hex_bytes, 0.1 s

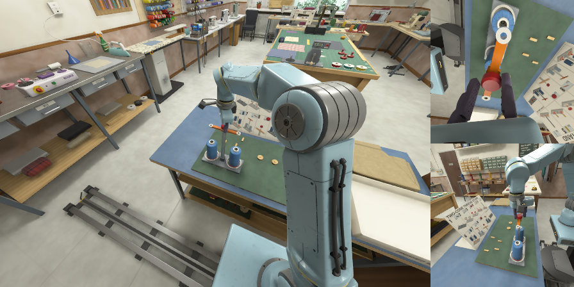R 38 401 483, 0 100 0, -10 0 100, 38. Base. Head 23 48. Camera 676, 0 74 67, 100 0 0

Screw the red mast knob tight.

8287FB800801800547796800800800800800
